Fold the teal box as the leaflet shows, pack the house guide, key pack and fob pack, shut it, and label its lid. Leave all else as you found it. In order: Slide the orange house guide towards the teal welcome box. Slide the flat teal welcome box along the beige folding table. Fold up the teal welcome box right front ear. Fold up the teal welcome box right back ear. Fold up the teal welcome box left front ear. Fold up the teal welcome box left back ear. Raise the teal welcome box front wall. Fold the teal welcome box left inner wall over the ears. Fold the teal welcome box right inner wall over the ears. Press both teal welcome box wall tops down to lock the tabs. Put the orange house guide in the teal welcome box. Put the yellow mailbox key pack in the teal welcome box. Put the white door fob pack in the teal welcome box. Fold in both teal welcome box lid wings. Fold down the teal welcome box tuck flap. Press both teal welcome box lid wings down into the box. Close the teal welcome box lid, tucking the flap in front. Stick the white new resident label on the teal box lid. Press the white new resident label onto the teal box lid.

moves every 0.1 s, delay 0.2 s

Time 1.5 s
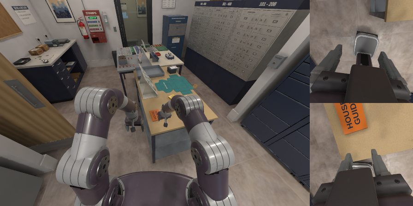C544 R517678388492594534598502519049e534572320 L468661351500600499600500498094e461551306

R480514548510495502500
R480514548510495502500
R485509536507496501500
R493503516
R498499503
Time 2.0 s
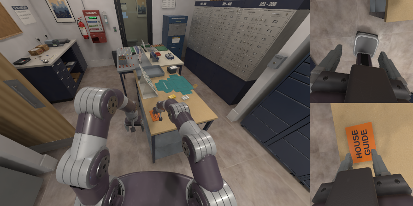C544 R507687413486588546596500528049e529593331 L468661350500600499600500498094e461551306

hold
hold
hold
L500500499
R500505499e500507500 L500505499e500507501
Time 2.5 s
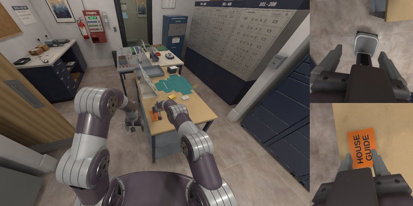C544 R506687415486587547596500528049e529597333 L468661350500600499600500498094e461551306

R500513499501500500500e500515500 L500513499e500515501
R500520499e500522500 L500520499e500521501
R500520499e500522500 L501521499e500522501
R501517499e500519500 L501517499e500519500
R501509499 L500509499e500511500
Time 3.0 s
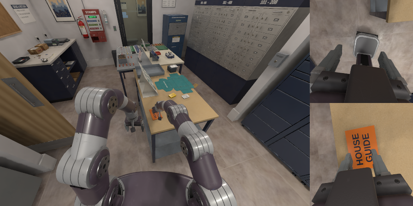C544 R506687416486587548596500528049e529596333 L468662350500600499600500498094e461550306

hold
R500498498
hold
hold
R502509498499500500500 L501499499
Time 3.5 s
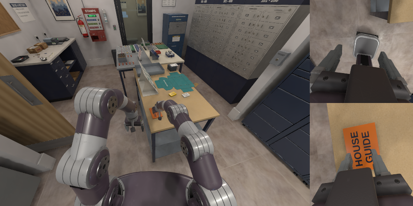C544 R506687415486587548596500528049e529597333 L468662350500600499600500498094e461551306

R503518497498500500500
R502519498
R504514499
R519507500499500500500
R538506500497500499500
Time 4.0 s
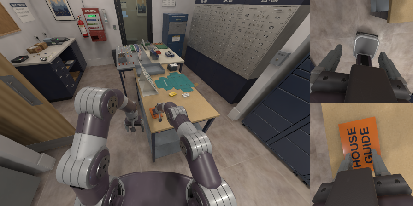C544 R507693415486588546596500528049e529601334 L468662350500600499600500498094e461551306

R549506502 L501500500
R552506503497501499500
R552506502
R551506501
R551506501499501499500
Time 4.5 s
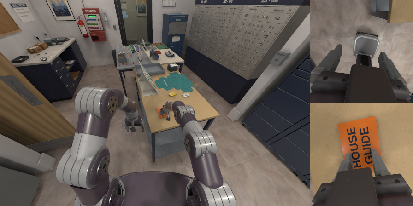C544 R527693417487589544596501528049e539601336 L468662351500600499600500498094e461552306

R551506501
R551506501500501500500
R551506500501501500500
R550506500501501500500
R550506501501501500500
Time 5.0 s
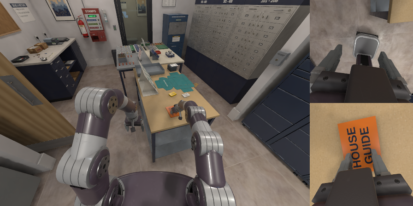C544 R552693419487588545596501527049e553603336 L468662351500600499600500498094e461552306

R550506501502501500500
R551505501503501500500
R550505500504501500500
R550505501504501501500
R550505501504501501500
